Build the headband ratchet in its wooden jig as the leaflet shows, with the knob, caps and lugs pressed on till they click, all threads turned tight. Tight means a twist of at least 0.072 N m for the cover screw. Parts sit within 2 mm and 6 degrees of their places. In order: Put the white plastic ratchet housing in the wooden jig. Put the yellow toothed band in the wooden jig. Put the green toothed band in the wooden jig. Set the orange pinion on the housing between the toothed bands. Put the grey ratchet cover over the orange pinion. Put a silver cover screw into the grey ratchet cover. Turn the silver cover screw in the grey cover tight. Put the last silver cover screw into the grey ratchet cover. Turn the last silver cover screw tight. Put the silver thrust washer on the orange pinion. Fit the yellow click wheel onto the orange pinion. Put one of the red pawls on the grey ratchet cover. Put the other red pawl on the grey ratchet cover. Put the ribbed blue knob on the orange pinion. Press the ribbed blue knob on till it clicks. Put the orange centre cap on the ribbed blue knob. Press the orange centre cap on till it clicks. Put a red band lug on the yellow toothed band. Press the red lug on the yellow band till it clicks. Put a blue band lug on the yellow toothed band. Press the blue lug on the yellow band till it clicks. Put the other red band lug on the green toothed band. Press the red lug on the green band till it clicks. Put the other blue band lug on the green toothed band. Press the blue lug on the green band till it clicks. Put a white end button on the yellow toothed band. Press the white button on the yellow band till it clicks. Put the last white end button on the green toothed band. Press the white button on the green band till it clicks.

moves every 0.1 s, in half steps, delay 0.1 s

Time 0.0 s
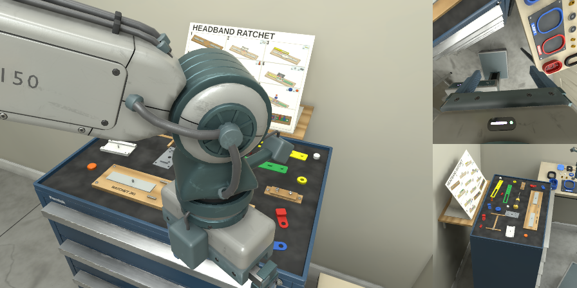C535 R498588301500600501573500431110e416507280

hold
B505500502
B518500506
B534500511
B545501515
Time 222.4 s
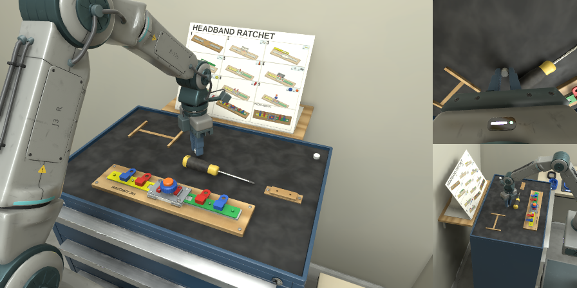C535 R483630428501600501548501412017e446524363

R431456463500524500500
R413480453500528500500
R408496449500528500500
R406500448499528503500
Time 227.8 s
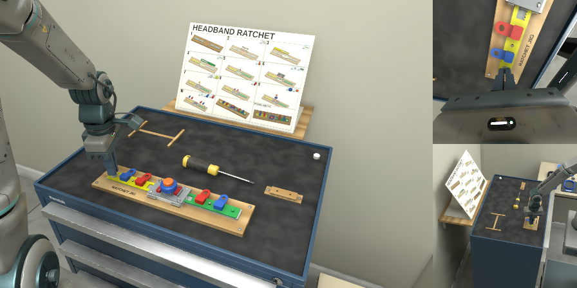C535 R433630401501600502496502400003e425510338

R502502504500500500500
hold
hold
R499502498
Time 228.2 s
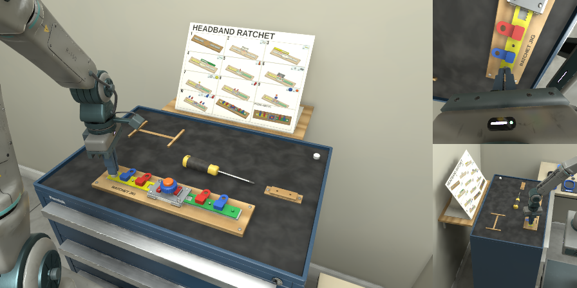C535 R433630401501600502496502400004e425510338

hold
R499498498
R501476497
R509454500
R546456509500498500500
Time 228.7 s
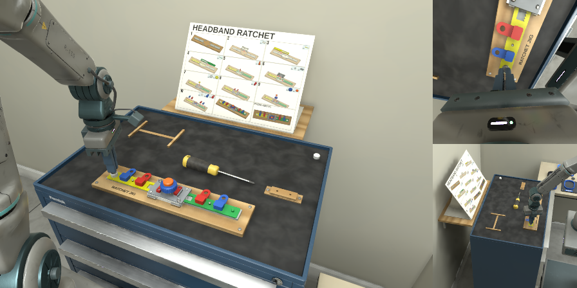C535 R434625401501600502496502400003e426509334

R586474516499496498500
R608490521498494496500
R612496521500494496529
R612500521501494497500
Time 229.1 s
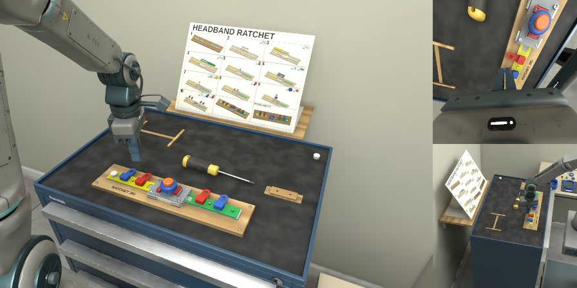C535 R455621405502600501500501400006e430510338

R614500520501494497500
R615500522500494496500
R612500521500494496500
R612502521501494497500
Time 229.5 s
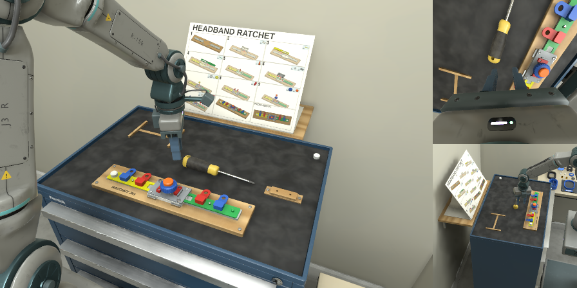C535 R476621409504600502504501400032e435513345

R614500520501494497500
R614500520500494496500
R612500521500492496500
R611500522500494496500
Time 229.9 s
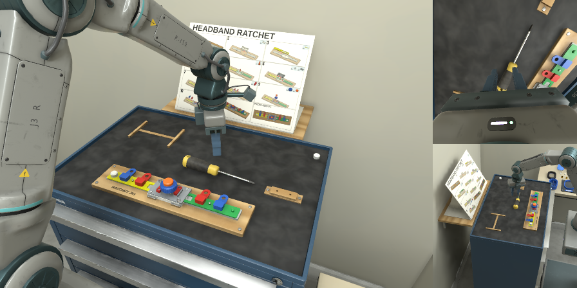C535 R504621415506600502510501401032e448521357

R612500521501494497500
R612502521501494497500
R612502521500494496500
R611500522502494495500
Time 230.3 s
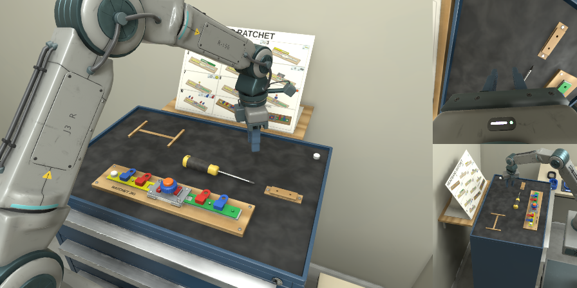C535 R529621419508600502514501401032e462531364

R612500524503494496500
R612502521501494497500
R612502521501494497500
R604502521502494495500
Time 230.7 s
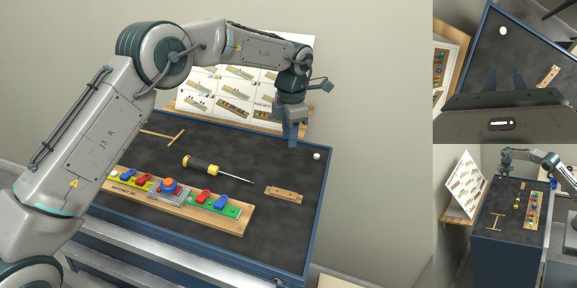C535 R554621424510599503519501402032e479548369

R591504518
R565514515501496497500
R543526510501496497500
R521520506
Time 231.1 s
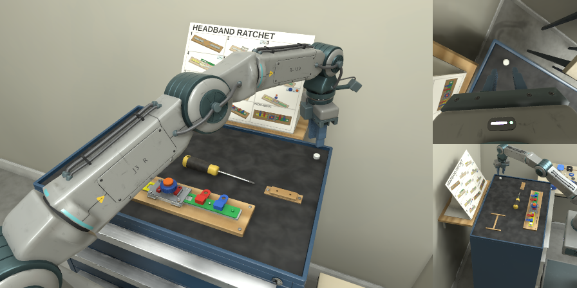C535 R569624427512599504522501402032e492568371

hold
hold
hold
R500500500
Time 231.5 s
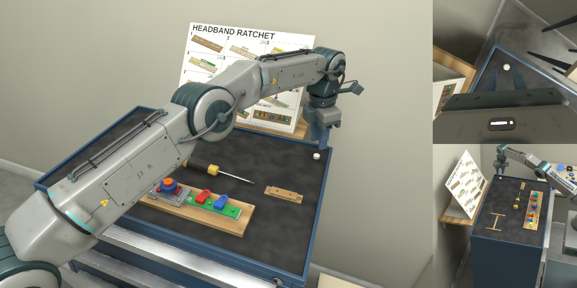C535 R569625427512599504522501402032e493569371

R500502500500504500500
R500506496501516502500
R500512496499524503500
R500518496499516503500
R499526498500506500500
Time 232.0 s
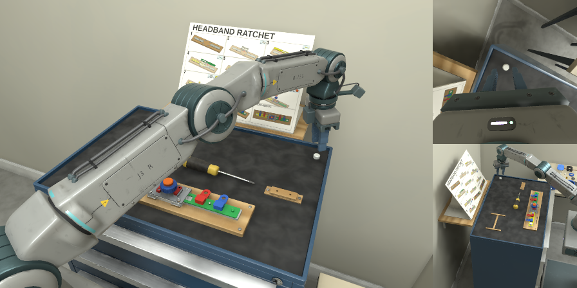C535 R570627426511599502510501401032e493571371

R500526500
R500524500
R500520500
R500510500
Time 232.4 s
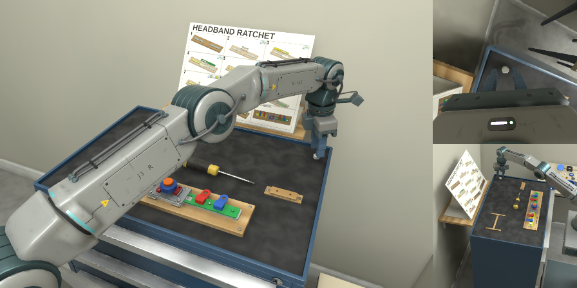C535 R570632426512599502509501400032e493571372

R498502501
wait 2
R500500500
R500496500
R500482500
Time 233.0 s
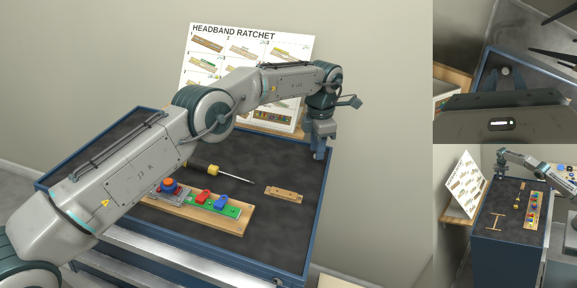C535 R569633426512599502509501400032e493571372

R500470500
R499466498
R499474498
R500486500
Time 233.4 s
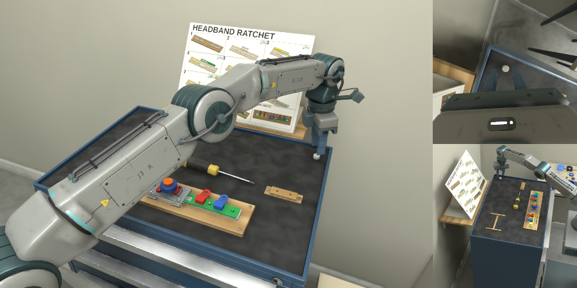C535 R569627426512599502509501400032e493570371

hold
hold
hold
R500514500
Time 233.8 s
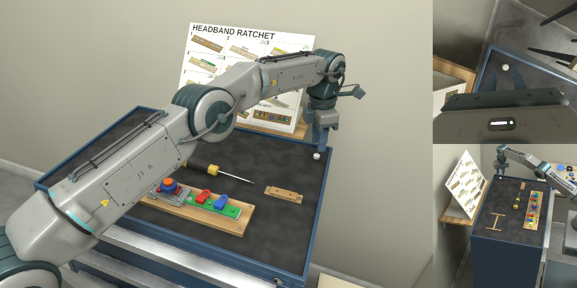C535 R569627426512599502509501400032e493570371

R500528500
R500532500
R500526500
R500520500
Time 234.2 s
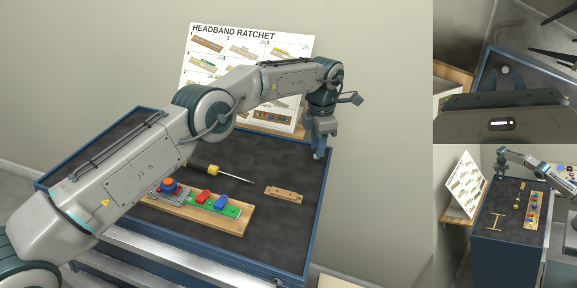C535 R569632426511599502509501400032e493571372

R501512502
hold
R500500500
hold
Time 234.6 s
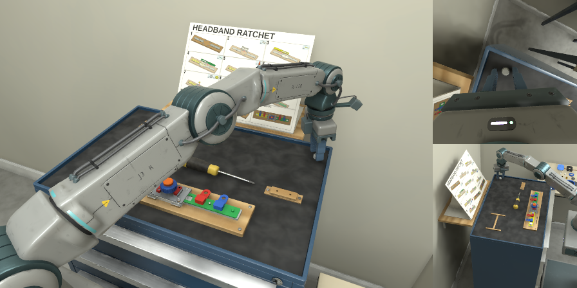C535 R570634426512599502509501400032e493572372

hold
R500486500
R499472498500502500500
R499466498
R500470500
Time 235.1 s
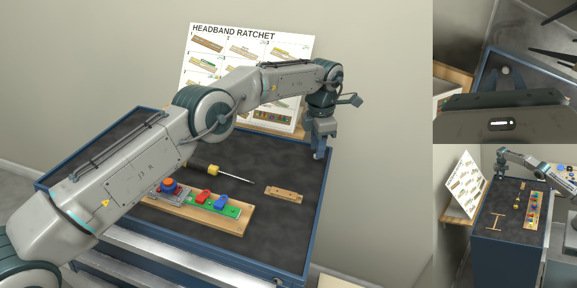C535 R569630426512599502509501400032e493570371

R500484500
hold
hold
R500500500
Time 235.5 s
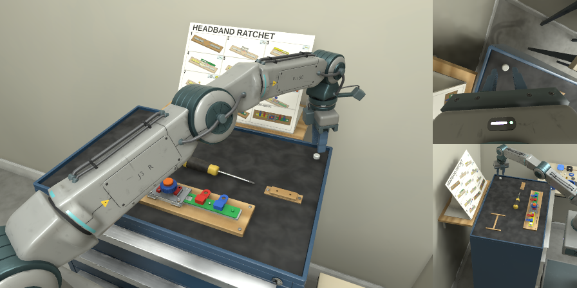C535 R569627426512599502509501400032e493571371

R500502500
R500514500
R500526500
R500530500
R500526500
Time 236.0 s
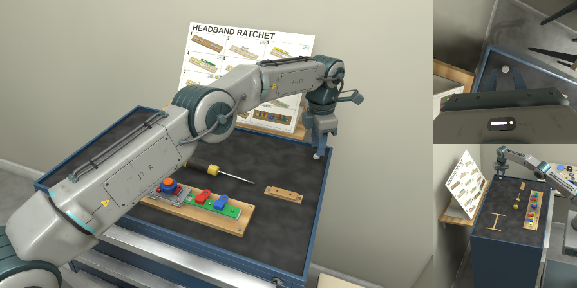C535 R570631426512599502508501400032e493571372

R500518500
R500510500
R500504500
hold
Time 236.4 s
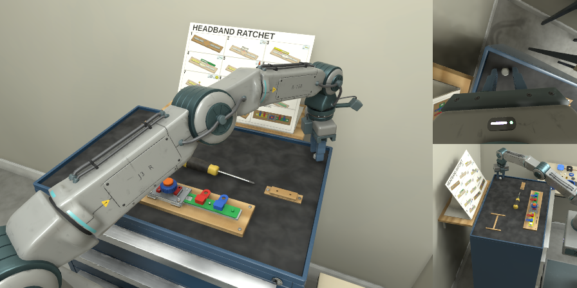C535 R570635426511599502508501400032e493571372

hold
R500486500
R500474500
R499466498
R499470498
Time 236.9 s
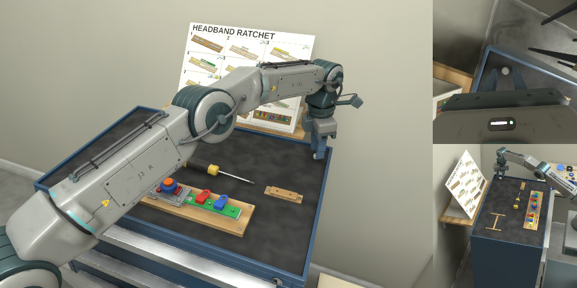C535 R570631426512599502509501400032e493571371

R500482500
hold
R500500500
hold
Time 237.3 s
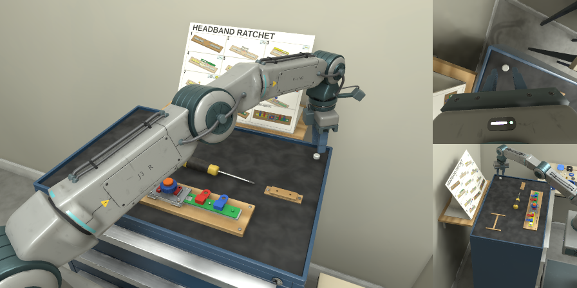C535 R570628426512599502509501400032e493571371

R500502500
R500514500499500503500
R500526500
R500530500
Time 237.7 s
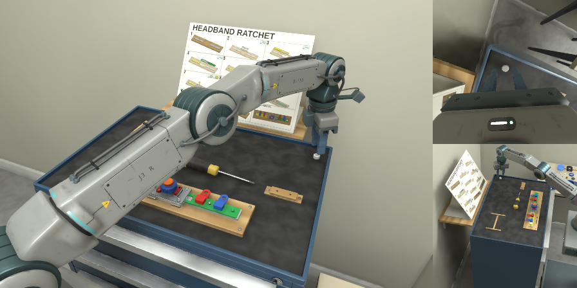C535 R569630426510599502508501400032e494572371

R498524501
R500518500
R502512499
hold
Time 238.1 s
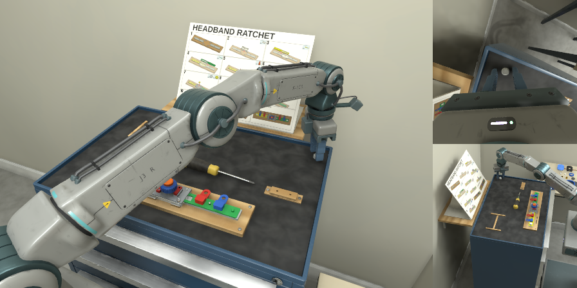C535 R570635426510599502508501400032e494573372

hold
hold
R500500500500500500467
hold
hold
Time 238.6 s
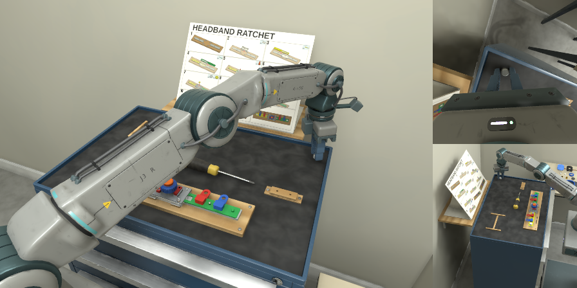C535 R570635426510599502508501400016e494573372

hold
R497486499
R496464495
R483448484500502500500
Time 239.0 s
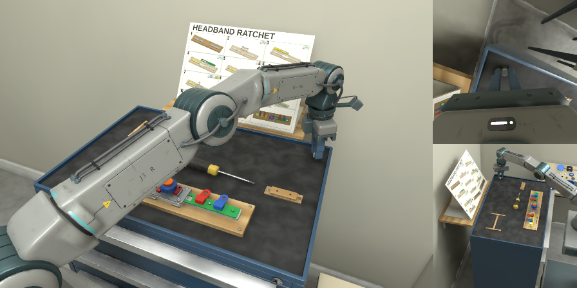C535 R569633426510599502508501400016e494573372

R465446464500504500500
R447452450
R432468437500504500500
R423488428
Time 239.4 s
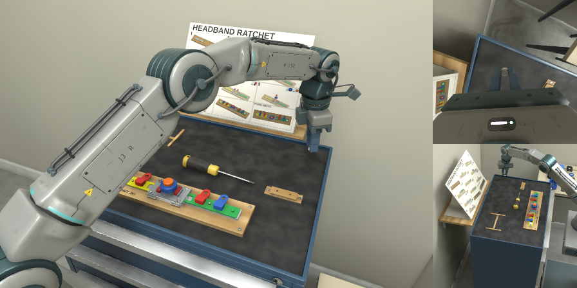C535 R559622416511599502506502400016e481547366

R420498423498504501500
R420500423498506501500
R420500423499506503500
R419500424499504503500
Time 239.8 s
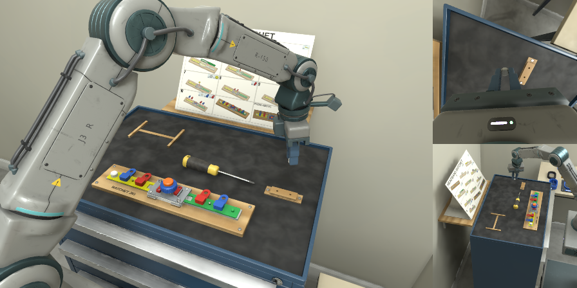C535 R543622402511599502503502400016e470532359

R419502424498506501500
R419502426498506501500
R419500426499504503500
R422500427499504503500
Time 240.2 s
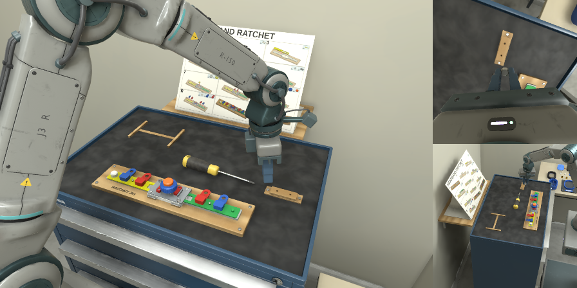C535 R524622383511599501499502400016e454517344

R428502430498506501500
R438506441
R457516461
R476522478501502502500
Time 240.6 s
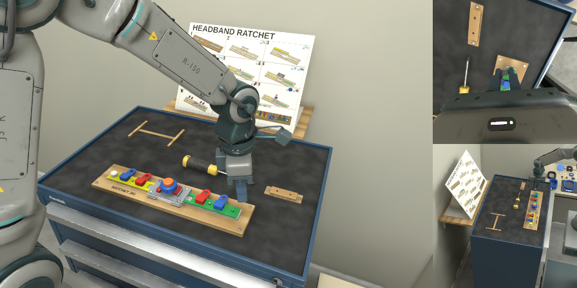C535 R511623371511599501496501400016e447512335

R491516491
hold
hold
hold
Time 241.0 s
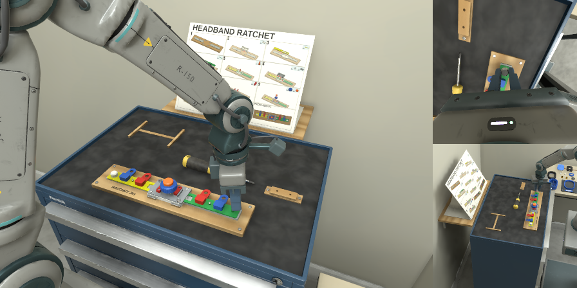C535 R509626369510599501496502400016e446511334

R494502501
R489504501
R490504503
R493504503
R496504502
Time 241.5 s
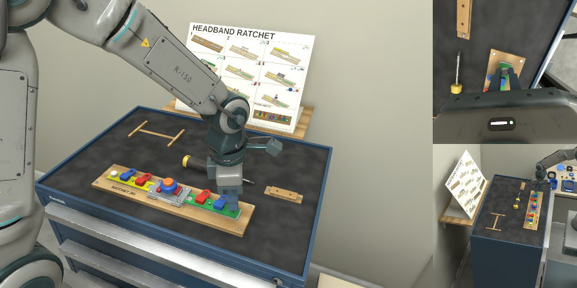C535 R508626370510599501496502400016e445511334

R499504498
R500506500
R500508500
R500510500
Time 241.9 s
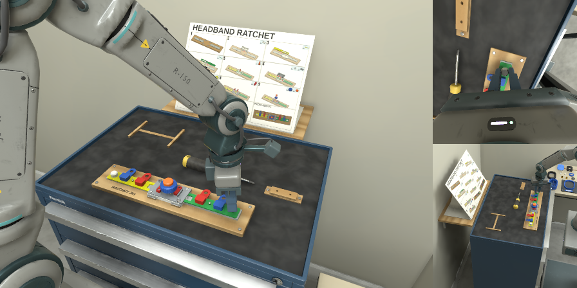C535 R507628370510599501496502400016e446511335

R500508500
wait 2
R500500500
hold
R500496500
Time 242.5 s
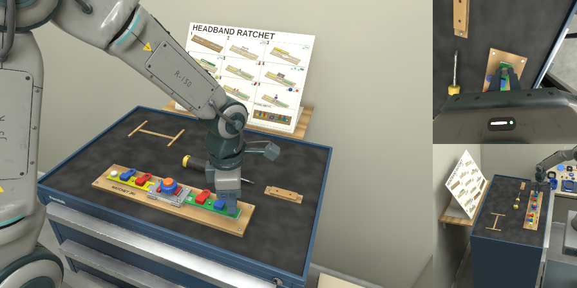C535 R507629370510599501496501400016e446512335

R500488500
R500486500
R499492498
hold
